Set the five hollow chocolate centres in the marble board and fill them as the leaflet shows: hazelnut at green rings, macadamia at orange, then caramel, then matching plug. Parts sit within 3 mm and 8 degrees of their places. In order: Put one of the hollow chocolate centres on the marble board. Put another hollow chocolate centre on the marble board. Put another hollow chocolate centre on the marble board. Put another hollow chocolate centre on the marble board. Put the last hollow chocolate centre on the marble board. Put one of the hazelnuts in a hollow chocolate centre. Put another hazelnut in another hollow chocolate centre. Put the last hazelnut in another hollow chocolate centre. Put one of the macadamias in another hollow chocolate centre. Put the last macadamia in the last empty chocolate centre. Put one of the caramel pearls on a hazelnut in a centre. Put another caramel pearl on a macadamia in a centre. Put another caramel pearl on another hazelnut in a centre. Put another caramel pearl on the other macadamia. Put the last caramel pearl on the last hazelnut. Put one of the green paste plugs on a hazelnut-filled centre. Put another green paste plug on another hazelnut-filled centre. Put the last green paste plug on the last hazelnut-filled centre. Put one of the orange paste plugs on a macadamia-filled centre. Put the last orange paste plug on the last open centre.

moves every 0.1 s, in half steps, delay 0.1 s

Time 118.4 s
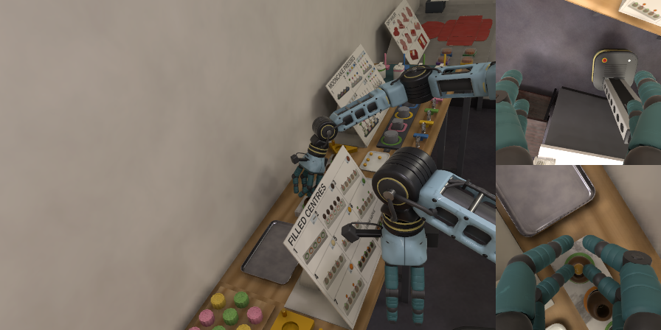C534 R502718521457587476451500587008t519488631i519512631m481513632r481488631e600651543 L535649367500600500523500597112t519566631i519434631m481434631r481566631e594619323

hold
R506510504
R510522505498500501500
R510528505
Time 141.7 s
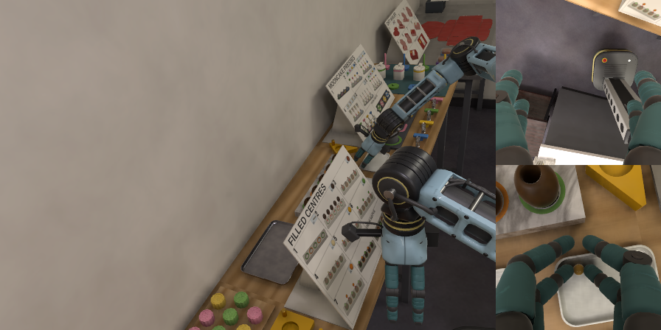C534 R561735576462586533565500576007t519489631i519512631m481513631r481487631e646646566 L535649367500600500523500597112t519566631i519434631m481434631r481566631e593619324

Rm500497500r500502500
Rm500497499
hold
R502498499m500497499
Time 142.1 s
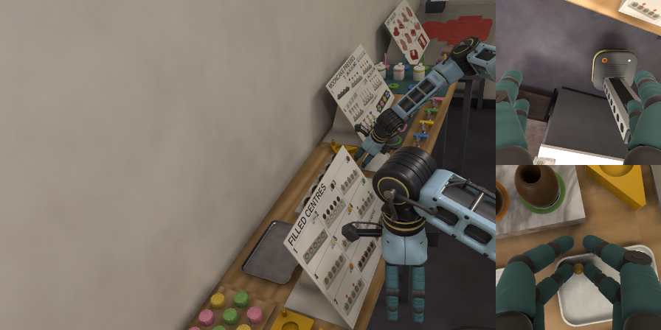C534 R561735576462586533565500576008t519488631i519512631m481513632r481487632e646646566 L535649367500600500523500597112t519566631i519434631m481434631r481566631e593619324

R502482499r500503499
R500462500m500497499
R496436499
R489422497
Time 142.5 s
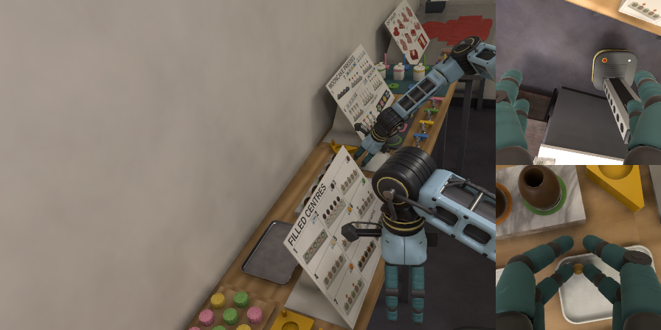C534 R560732576462586533565500576008t519488631i519512631m481513631r481487632e648645566 L535649367500600500523500597112t519566631i519434631m481434631r481566631e593619324

R459422491e482482502
R429436484r500504499e446492497
R400456479m500496498
R389474476
